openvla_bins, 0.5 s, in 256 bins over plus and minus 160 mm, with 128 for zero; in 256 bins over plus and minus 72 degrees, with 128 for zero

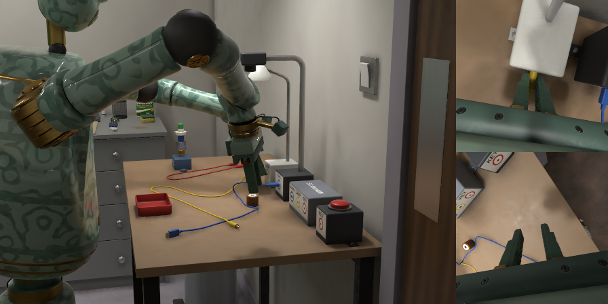R 60 71 1315, 18 92 35, -23 38 -89, 30. L 104 57 1817, 40 87 29, 21 22 -95, 11. Base. Camera 503, -1 -98 -22

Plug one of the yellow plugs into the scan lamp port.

128 128 128 128 128 128 69 123 128 127 128 128 128 0 128 128 128
